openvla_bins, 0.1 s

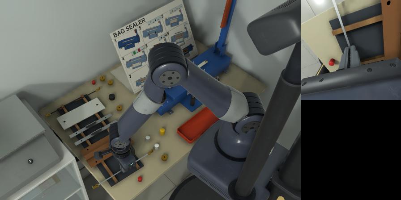R -101 259 1297, 0 64 76, -58 -62 52, 3. Base. Camera 1185, 0 -65 -76

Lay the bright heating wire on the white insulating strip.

130 119 124 128 128 128 0 128 128 128
